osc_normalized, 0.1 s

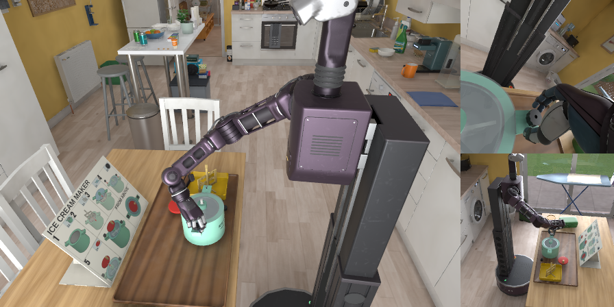R 414 -29 153, 0 0 -100, -81 58 0, 36, tips 13 15 104, 20 63 105, 5 63 105, -8 34 55, -18 33 50. Base. Camera 164 677 956, 14 -82 -56, -99 -16 -2

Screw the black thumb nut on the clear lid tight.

[0.000, 0.000, 0.000, 0.000, 0.000, 0.000, 0.35, 0.000, 0.015, 0.000, 0.000, -0.016, 0.000, 0.000, -0.015, 0.000, 0.000, 0.000, 0.000, 0.000, 0.000, 0.000, 0.000, 0.000, 0.000]
